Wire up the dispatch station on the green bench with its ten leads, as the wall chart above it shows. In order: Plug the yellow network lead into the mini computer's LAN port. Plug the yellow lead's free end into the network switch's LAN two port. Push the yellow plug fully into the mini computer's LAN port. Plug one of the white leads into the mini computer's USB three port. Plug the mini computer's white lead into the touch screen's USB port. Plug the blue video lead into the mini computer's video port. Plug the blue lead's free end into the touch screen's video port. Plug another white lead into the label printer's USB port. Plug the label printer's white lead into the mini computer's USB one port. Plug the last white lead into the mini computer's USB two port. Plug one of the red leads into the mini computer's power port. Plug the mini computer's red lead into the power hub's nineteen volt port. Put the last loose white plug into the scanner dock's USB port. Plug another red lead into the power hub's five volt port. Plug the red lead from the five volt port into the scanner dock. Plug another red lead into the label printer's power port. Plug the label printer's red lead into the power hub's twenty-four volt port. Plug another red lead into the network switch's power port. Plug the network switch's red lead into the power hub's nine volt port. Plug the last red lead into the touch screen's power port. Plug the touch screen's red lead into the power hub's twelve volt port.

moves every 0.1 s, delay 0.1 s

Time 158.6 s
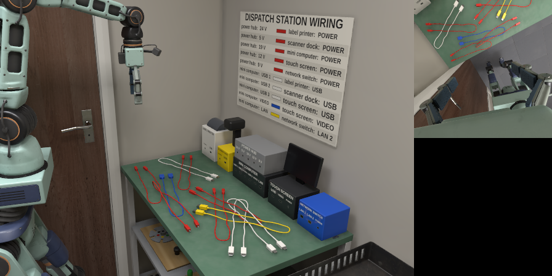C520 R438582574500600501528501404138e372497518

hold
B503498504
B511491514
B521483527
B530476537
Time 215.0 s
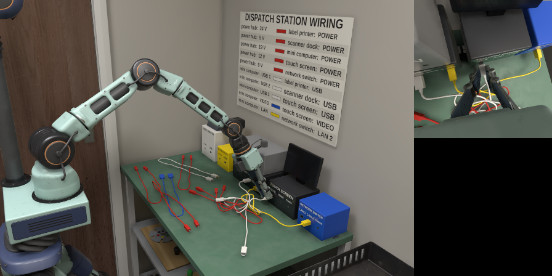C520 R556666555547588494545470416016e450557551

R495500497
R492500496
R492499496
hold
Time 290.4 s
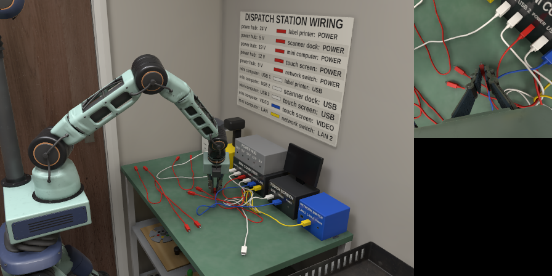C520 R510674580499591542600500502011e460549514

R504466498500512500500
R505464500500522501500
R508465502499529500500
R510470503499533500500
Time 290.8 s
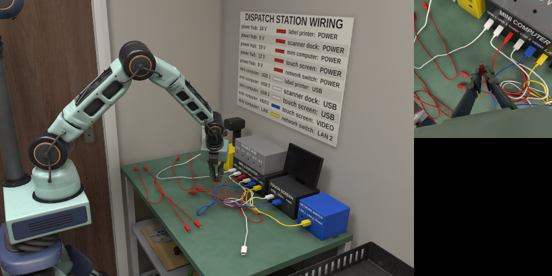C520 R512659579509591541598500479011e452539514

R513473505499535500500
R515475506499534500500
R518475509500535500500
R522478511500532500500
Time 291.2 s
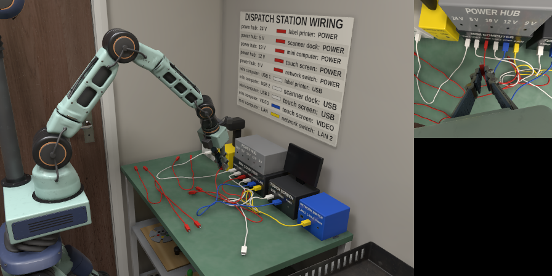C520 R518648582527591531574501433011e438531526

R529485514499525500500
R533494516499516500500
R527504513500508499500
R517509508
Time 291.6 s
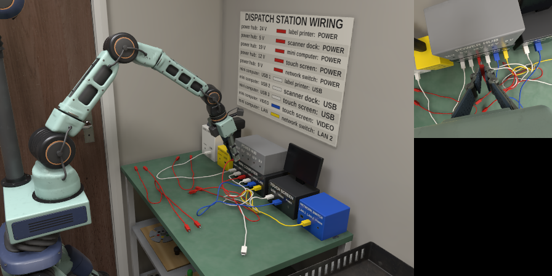C520 R530642588535591520549501413011e435535541

R507507504
R502503501500500500500
hold
hold
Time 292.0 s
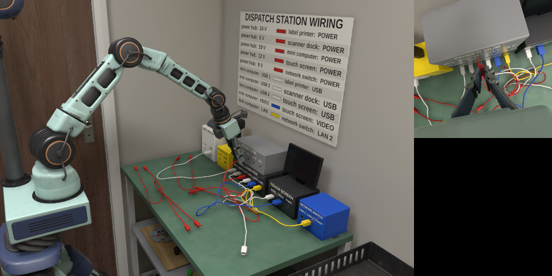C520 R533645590536591520548501412011e438538544

hold
hold
hold
R503499501
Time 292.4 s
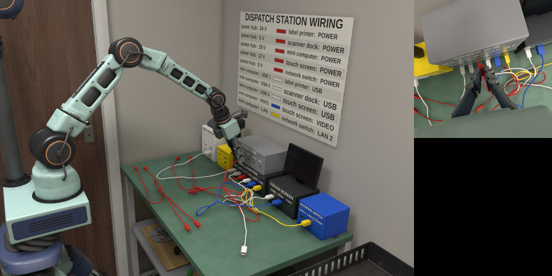C520 R533645589536591520548501412011e438538544

R506499503
R507500503
R506500503
R507499504
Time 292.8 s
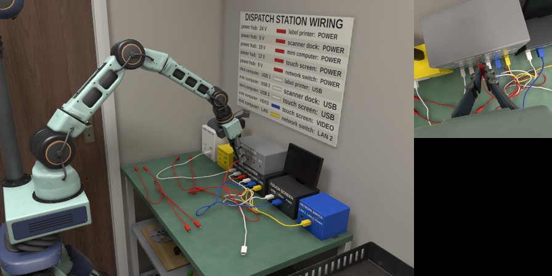C520 R535645591536591520548501412011e439540545

R508500504
R506500503
hold
hold
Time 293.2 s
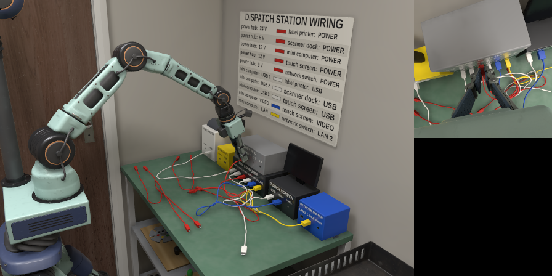C520 R537645591535591520548501412011e441542545

R505500503
R507500504
R508500504
R508500504
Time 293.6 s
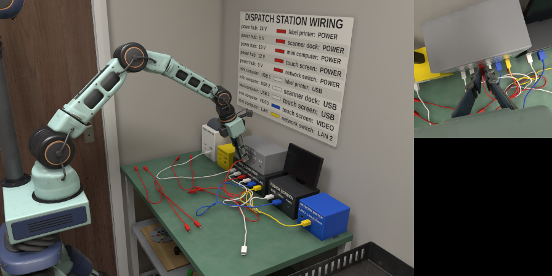C520 R538645592535592520548501412011e441543546

hold
hold
R502500501
R498500499
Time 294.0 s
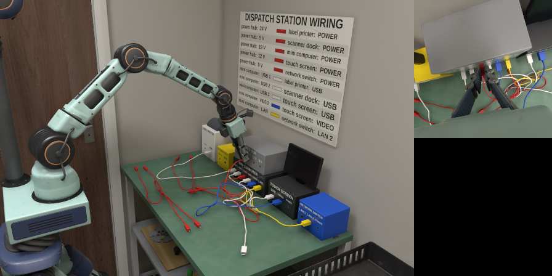C520 R538645592535592520548501412011e442543546

hold
R498499499
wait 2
R499499500
R500499500500500500514
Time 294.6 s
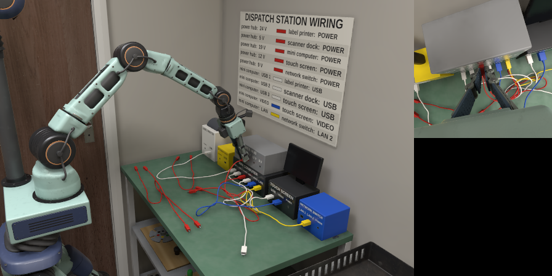C520 R538645592536591521548501412011e441542545

R500499500500500500506
hold
hold
hold
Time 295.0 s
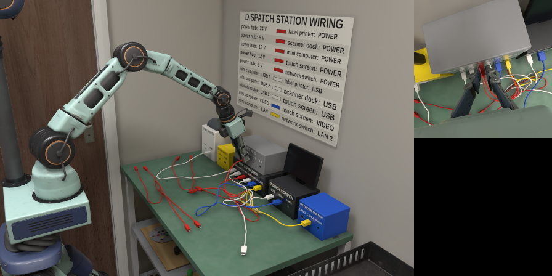C520 R538644592536591520548501412017e441542545

hold
R495491496
R489482489500501500509e485484495
R485476476500507500500
R485477464500513500500
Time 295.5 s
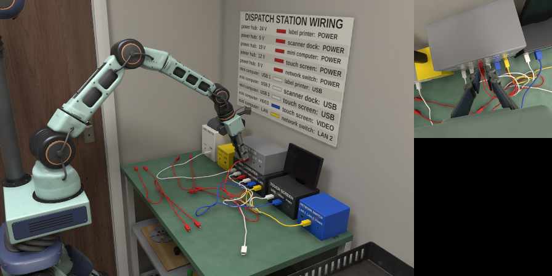C520 R536641590536591520548501412017e438538544

R488482456500518500500
R492489453499522501500
R496495455499525501500
R498499457499527500500
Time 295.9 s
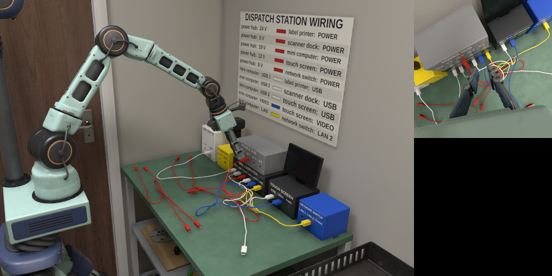C520 R530633572540591511524501403026e427530541

R499500458499528500500
R499501459499529500500
R500501461499529500500
R500501461499530500500
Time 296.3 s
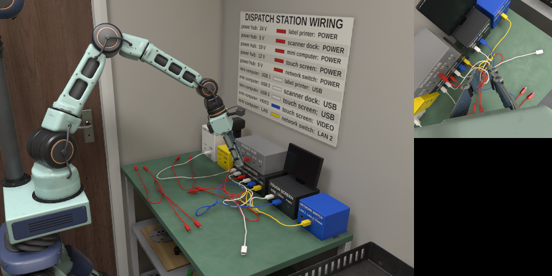C520 R530632553541591494483501402026e423530545

R500501462499530500500
R501502462499530500500
R501502463499529500500
R501503462499530500500
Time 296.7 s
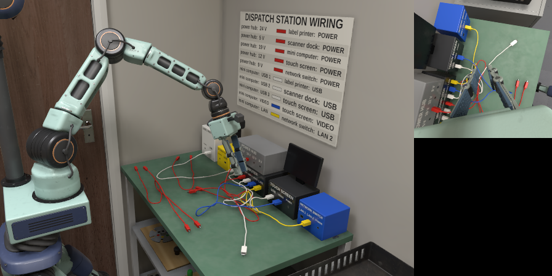C520 R530633537534591476441501419026e425535551

R501503461499530500500
R501503460499529500500
R501504459499529500500e525523502
R501507459500527500500e527523498
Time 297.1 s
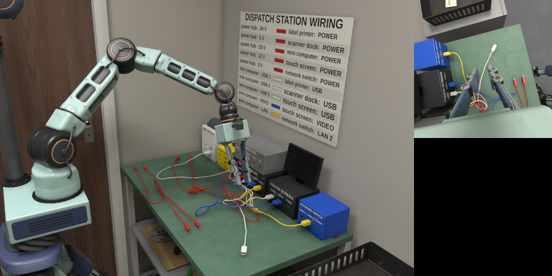C520 R531634519520591463411500453026e434543555

R501512458500526500500
R501517458500525500500
R501528461499524500500
R501537468499520500500
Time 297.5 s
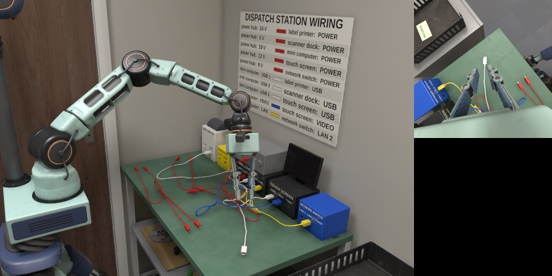C520 R531639501503591458400500493026e447554552

R501543479500514499500
R500543488500508499500
R500533496500503499500
R500522499500501500500
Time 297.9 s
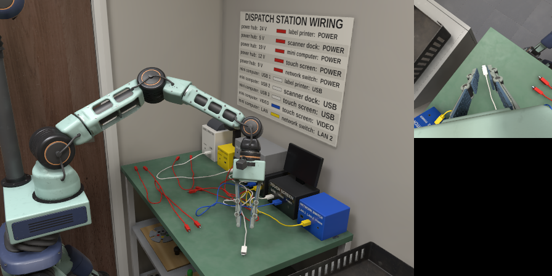C520 R531657491493591458401500516026e458566548

R500511500
hold
hold
hold
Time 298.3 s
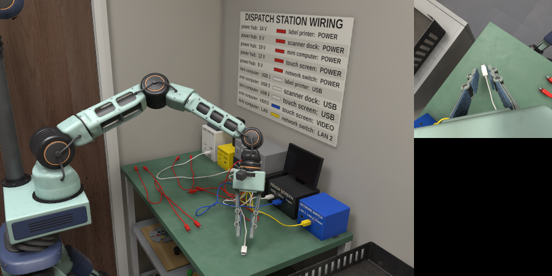C520 R532663491493591458401499517026e459569548

hold
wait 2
R500508501
R501516501
R501522502
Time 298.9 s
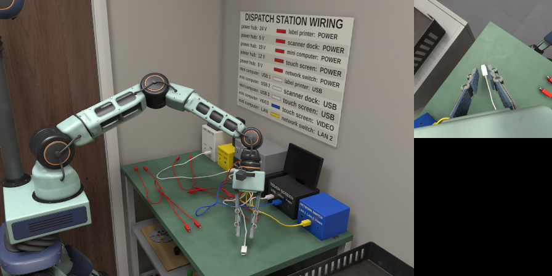C520 R531664491493591459401500516026e459570548

R501524502500500499500
R500522501
R500514500
R500507500
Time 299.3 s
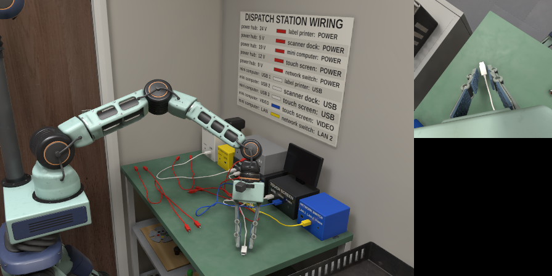C520 R532674491493591458401500517026e461575548

hold
hold
R500501501500500500490
R500500501500500500490
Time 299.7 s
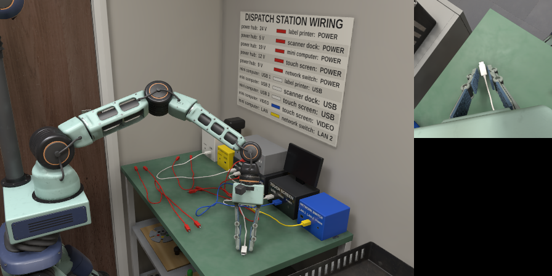C520 R532675491493591458401500517026e461576548

R500500500500500500490
R500500500500500500483
hold
hold
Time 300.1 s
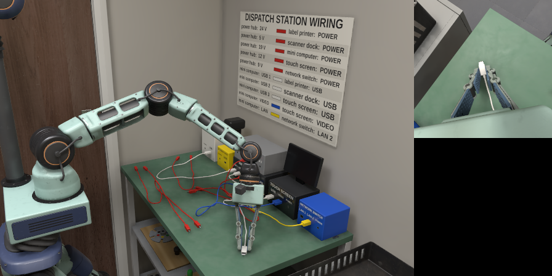C520 R532675492493591458401500517016e461576548

hold
R500488501
R500474502500499500500
R499458505500495500500
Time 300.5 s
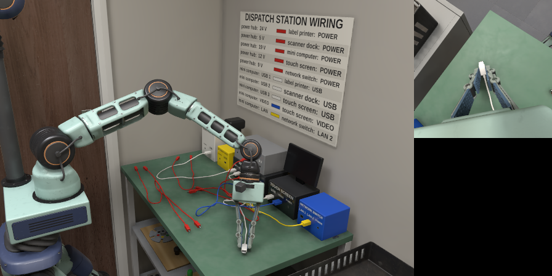C520 R532672492493591458401500516016e461575549

R499448510500491500500e481469507
R497447518500488501500e475468510
R495451525500485501500e471467511
R493458534499483501500
